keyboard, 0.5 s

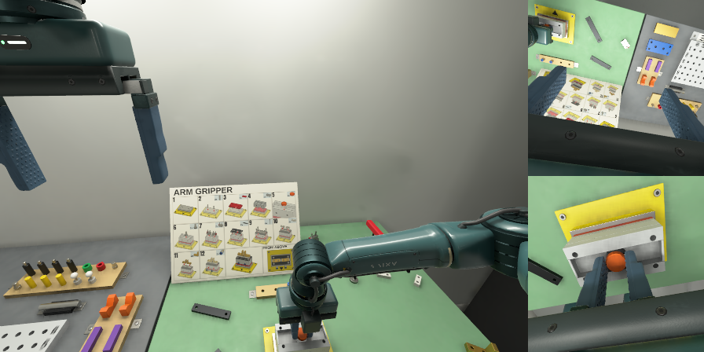R 82 503 258, 0 100 0, 99 0 11, 22. L -168 89 187, 0 100 0, -99 0 -11, 110. Base. Head -6 26. Camera 599, 0 44 90, 100 0 0

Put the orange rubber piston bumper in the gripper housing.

R> f13 x22
